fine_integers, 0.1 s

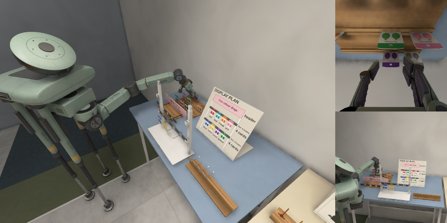R 737 617 94, 37 45 -81, -77 64 0, 60. Base. Camera 975 -492 747, -32 73 -60, 93 36 -7
73690,61658,9436,-10895,23145,3450,6015,0,0,0

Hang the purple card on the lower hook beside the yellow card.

73770,61689,9285,-10840,23018,3551,6012,-15,-17,1
